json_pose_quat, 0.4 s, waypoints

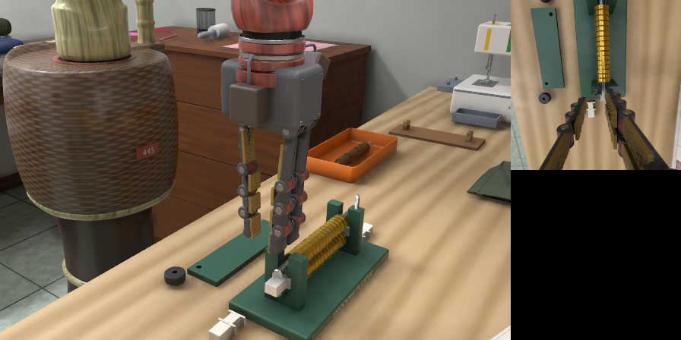R 748 -244 119, -1 1 -100, 100 9 -1, 30. Camera 1055 -620 383, -61 70 -38, 75 66 1
{"arm": {"position": [0.748, -0.244, 0.119], "rotation": [0.005, -0.674, -0.738, -0.001], "gripper": 0.030}}

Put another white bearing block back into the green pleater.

{"arm": {"position": [0.740, -0.317, 0.078], "rotation": [0.003, -0.675, -0.738, 0.001]}}
